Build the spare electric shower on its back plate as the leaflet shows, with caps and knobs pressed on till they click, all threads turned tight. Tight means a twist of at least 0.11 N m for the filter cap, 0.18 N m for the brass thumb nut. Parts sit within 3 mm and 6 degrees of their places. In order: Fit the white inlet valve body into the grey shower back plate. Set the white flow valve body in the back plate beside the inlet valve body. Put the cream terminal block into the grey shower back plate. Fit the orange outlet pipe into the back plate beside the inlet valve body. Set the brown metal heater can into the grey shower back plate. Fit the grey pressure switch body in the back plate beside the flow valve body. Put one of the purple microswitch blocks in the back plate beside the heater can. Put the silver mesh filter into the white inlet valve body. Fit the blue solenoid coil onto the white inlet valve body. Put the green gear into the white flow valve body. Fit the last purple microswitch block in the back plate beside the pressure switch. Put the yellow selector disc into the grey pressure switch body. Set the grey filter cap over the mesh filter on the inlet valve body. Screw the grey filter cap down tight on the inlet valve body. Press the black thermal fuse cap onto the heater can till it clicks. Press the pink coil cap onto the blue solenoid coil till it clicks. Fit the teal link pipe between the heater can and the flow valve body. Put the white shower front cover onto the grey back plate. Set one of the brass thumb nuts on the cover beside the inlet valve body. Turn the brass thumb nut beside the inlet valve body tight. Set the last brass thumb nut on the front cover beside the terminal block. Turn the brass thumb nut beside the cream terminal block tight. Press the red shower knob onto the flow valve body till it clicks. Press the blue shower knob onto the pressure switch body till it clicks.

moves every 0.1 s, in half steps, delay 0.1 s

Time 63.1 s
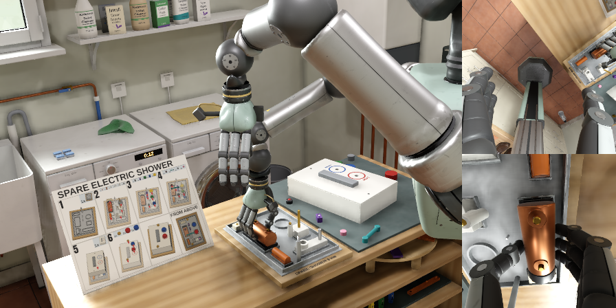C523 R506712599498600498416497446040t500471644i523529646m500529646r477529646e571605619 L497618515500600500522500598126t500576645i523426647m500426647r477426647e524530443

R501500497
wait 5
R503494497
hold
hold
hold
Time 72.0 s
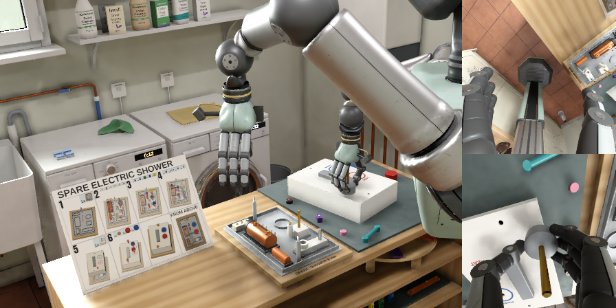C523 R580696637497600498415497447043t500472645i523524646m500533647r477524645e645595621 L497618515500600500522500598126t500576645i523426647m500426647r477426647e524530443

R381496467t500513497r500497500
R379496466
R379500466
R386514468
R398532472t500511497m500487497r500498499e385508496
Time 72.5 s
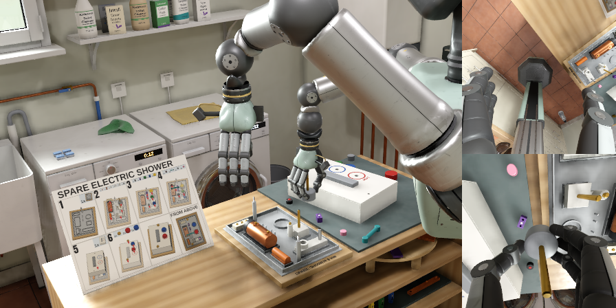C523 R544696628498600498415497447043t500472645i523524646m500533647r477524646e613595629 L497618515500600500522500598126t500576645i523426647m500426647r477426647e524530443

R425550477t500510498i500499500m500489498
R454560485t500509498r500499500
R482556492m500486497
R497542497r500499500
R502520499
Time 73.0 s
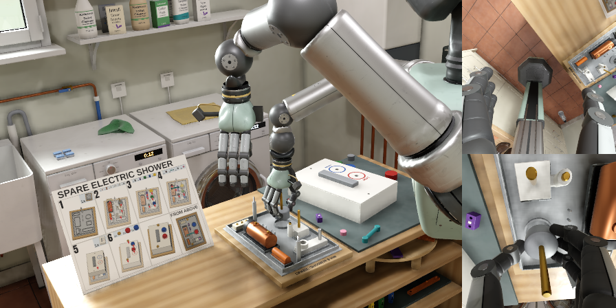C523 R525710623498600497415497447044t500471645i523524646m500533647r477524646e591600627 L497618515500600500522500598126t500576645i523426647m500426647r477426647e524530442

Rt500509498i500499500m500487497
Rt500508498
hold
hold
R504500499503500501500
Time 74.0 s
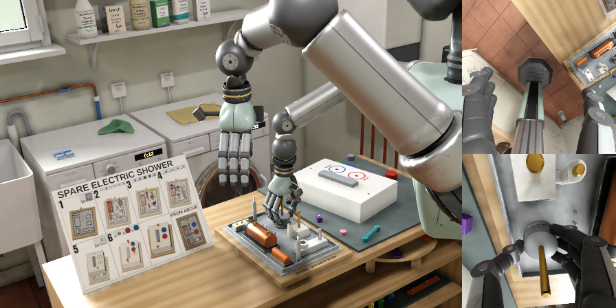C523 R526715623495600499415495447044t500471645i523524646m500533647r477524646e592601627 L497618515500600500522500598126t500576645i523426647m500426647r477426647e524530443

hold
R501498497
hold
hold
R501500497500498500500
R501502497t500507499m500490499
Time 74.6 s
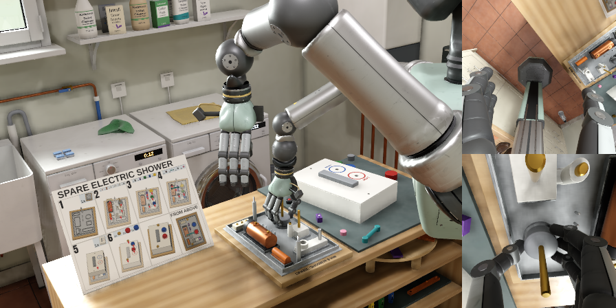C523 R526716623495600499416495447044t500471645i523524646m500533647r477524646e591602626 L497618515500600500522500598126t500576645i523426647m500426647r477426647e524530443

R501502497t500502500i500499500m500497500r500499500
Rt500499500i500501500m500501500r500501500
hold
Rt500499500i500502500m500501500r500502500
Rt500499500i500502500m500501500
Rt500497500i500504500m500503500r500503500
Rt500493499i500509500m500507499r500509500
Rt500494500m500505500
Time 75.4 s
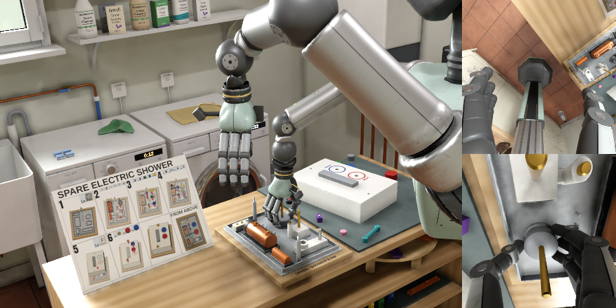C523 R526716623496600498416495446048t500469645i523526646m500535647r477526646e591602626 L497618515500600500522500598126t500576645i523426647m500426647r477426647e524530443

Rm500502500
Rm500499500
Ri500502501m500497500
R502494499m500497500
R502480499m500497500
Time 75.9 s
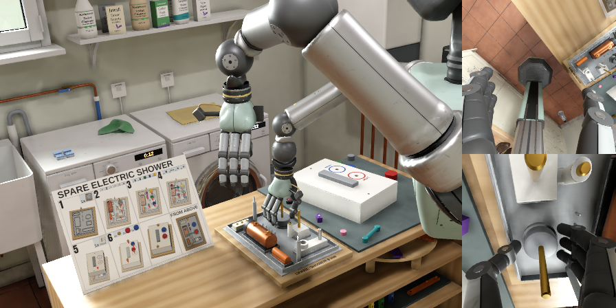C523 R526716623496600498416495446057t500464645i523535646m500538647r477534646e591602626 L497618515500600500522500598126t500576645i523426647m500426647r477426647e524530443

R501462497
R503440497
R505426496
R501418497
R501420497499500498500e511472502
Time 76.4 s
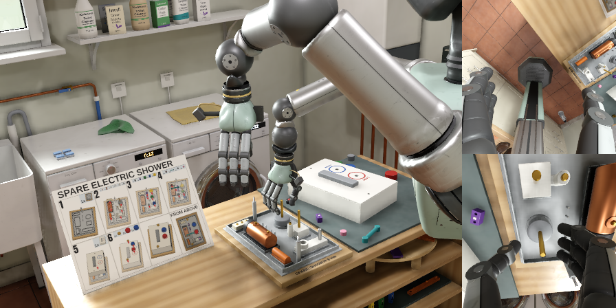C523 R526702623495600499416495446055t500463645i523536647m500536647r477534646e596598628 L497618515500600500522500598126t500576645i523426647m500426647r477426647e524530443

R501442497
R500468496
R501488497
hold
hold
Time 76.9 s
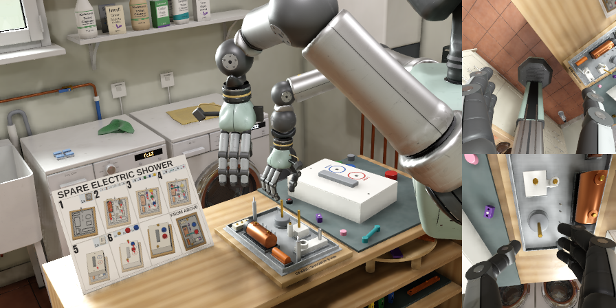C523 R526692623496600498416496446055t500463645i523536647m500536647r477535646e598594628 L497618515500600500522500598126t500576645i523426647m500426647r477426647e524530443

hold
Rr500501501
Rt500494502i500510501m500505502r500511502
Rt500481504i500528501m500517503r500532501
Rt500472502i500551492m500530501r500547495
Rt500470499i500554484m500532498r500549487
Ri500540482r500538483
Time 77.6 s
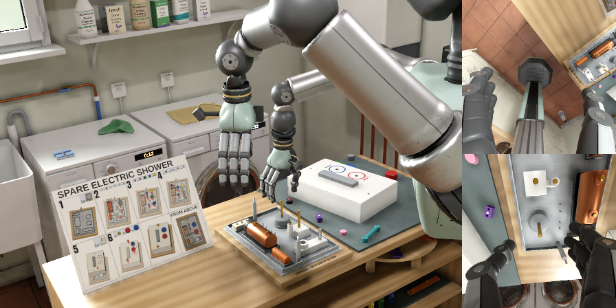C523 R526692623496600498416496446084t500449649i523561648m500551650r477562649e598594628 L497618515500600500522500598126t500576645i523426647m500426647r477426647e524530443

Rt500484496i500519488r500523486
Ri500508493r500512491
Rt500494498
R504494499
R508482499501496502500
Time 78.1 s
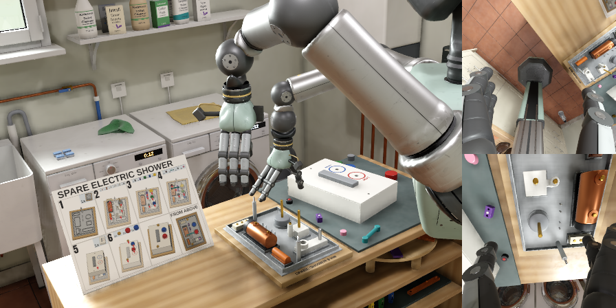C523 R526692623496600498416496446126t500427645i523598633m500573647r477601631e598594628 L497618515500600500522500598126t500576645i523426647m500426647r477426647e524530443

R513472501501488502500t500502500m500499500
R525478504501478504500t500506501m500495500
R535492508500468506500t500510500m500492500
R544506509501460508500t500511500m500490500
R551514511503454507500t500510499m500490499
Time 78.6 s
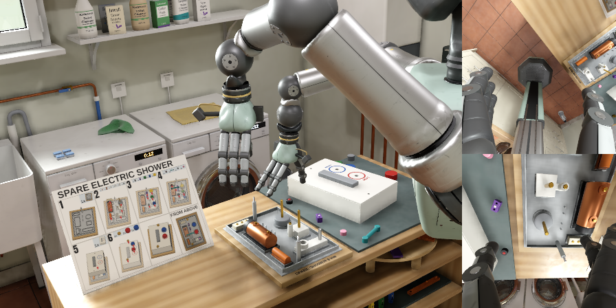C523 R531688625493600498426494434121t500430645i523599633m500568647r477602630e606594629 L497618515500600500522500597126t500576645i523426647m500426647r477426647e524530443

R554520512503450507500t500508499m500490499
R554524514503448509500t500507500m500490500
R557530515506446511500t500506500m500489500
R556534513508446510500t500506500m500489500
R554542512508450510500t500507500m500488500
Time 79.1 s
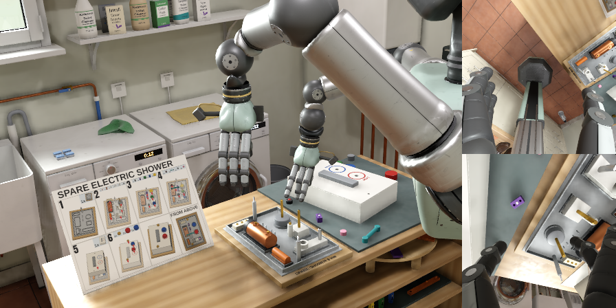C523 R545695629486599496465492407093t500442645i523599633m500553647r477602630e623595628 L497618515500600500522500598126t500576645i523426647m500426647r477426647e524530443

R549548512506454511500t500508500m500489500
R540554511505462509500t500508500m500488500
R530558506504472505500t500509500m500488500
R516550503503484503500t500509500m500495500
R506536500t500509500m500495500
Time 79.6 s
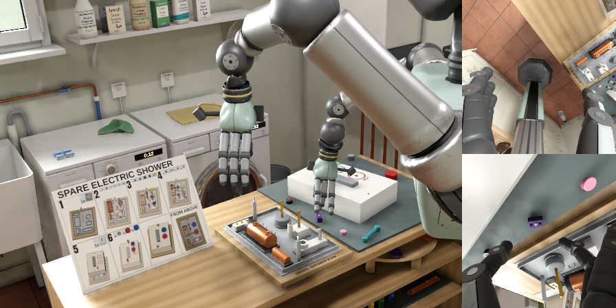C523 R556709633480598495503495400067t500451645i523599633m500536647r477602630e632596626 L497618515500600500522500598126t500576645i523426647m500426647r477426647e524530443

R503518497t500509500m500495500
Rt500509500
Rt500510500m500496500
Rt500502499m500496499
Rt500508498i500502498m500485496r500498501
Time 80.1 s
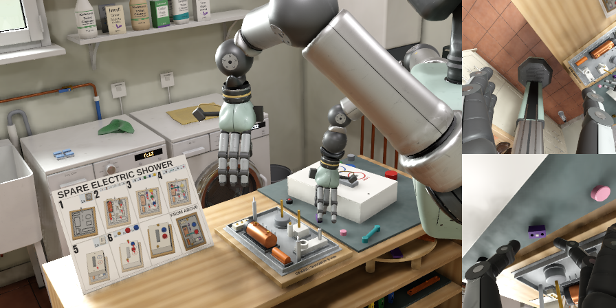C523 R557714633479598495506496400048t500463645i523599633m500529647r477602630e630596626 L497618515500600500522500598126t500576645i523426647m500426647r477426647e524530443

Rt500502500i500504496m500499500r500500499
Rt500505500m500503501r500501499
Ri500503498
hold
Ri500504496
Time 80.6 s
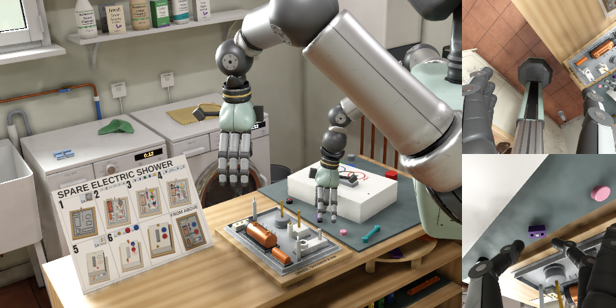C523 R557714633479598495506496400040t500469645i523598633m500527646r477603629e630596626 L497618515500600500522500598126t500576645i523426647m500426647r477426647e524530443

hold
R502498499
R502500499
R500514500500498500500
R498530501501498497500
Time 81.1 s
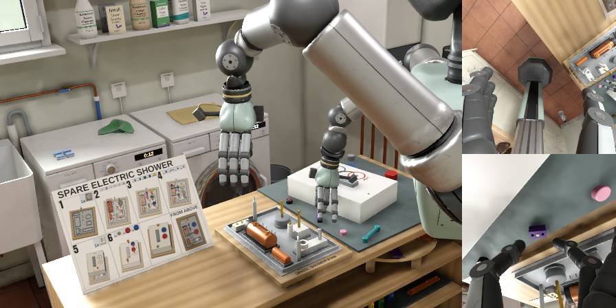C523 R557714633479598495506496400040t500470645i523602629m500528647r477603629e630596626 L497618515500600500522500598126t500576645i523426647m500426647r477426647e524530443

R500530500
R499520498t500501500m500498500
Rt500505500m500495500
R503500497t500508500m500491500
Rt500510500m500495500
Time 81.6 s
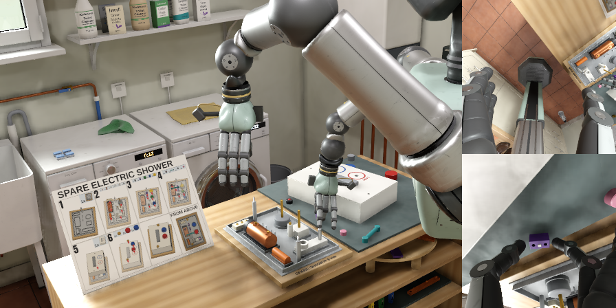C523 R556721633481598495507496400039t500471645i523602629m500527647r477603629e625598627 L497618515500600500522500598126t500576645i523426647m500426647r477426647e524530443

Rt500504500m500495500
Rt500499500m500498499
Rt500502499i500498502m500492497r500498502
Rt500505498i500495504m500488496r500494505
R501494497i500494505m500490497
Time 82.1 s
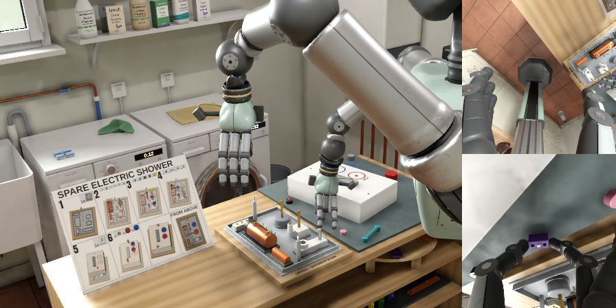C523 R556721633481598495507496400028t500476645i523602629m500522647r477603629e625598627 L497618515500600500522500598126t500576645i523426647m500426647r477426647e524530443

R501476497t500506498i500494505r500494505
R499454496500498500500i500494505m500492498r500494505
R489430489500494500500t500506498i500493505r500494505
R476414481500490500500i500493504r500493505
R455414470500484500500i500493504
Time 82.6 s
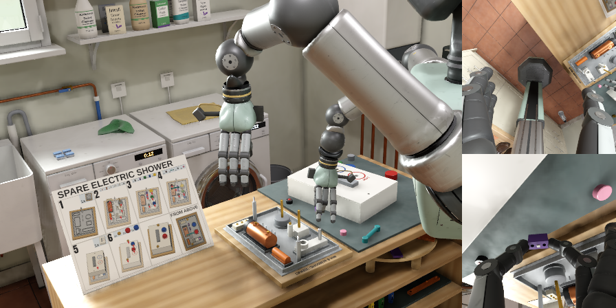C523 R555712633481598495509496400026t500477644i523594636m500520646r477594636e629596627 L497618515500600500522500598126t500576645i523426647m500426647r477426647e524530443

R433420457500476500500i500493504
R418436447499470498500i500493504r500497502
R409452444499466498500
R406470441500464500500i500494503r500497502e399494510 Le500500504
R409492440500466500500i500494503r500499501
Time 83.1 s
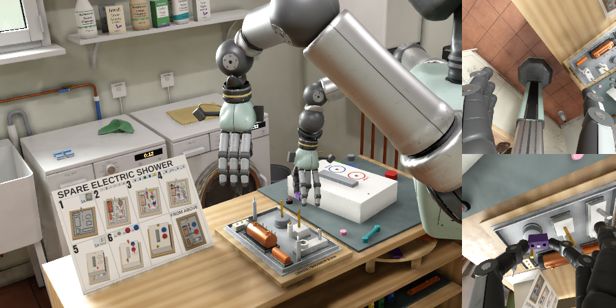C523 R537693621483598490532496405026t500477644i523583642m500520646r477588641e619595628 L497618515500600500522500598126t500576645i523426647m500426647r477426647e524531443

R419526449501470502500
R442564460500478500500r500501499
R468574476501488502500
R487572488499494503500
R500556496
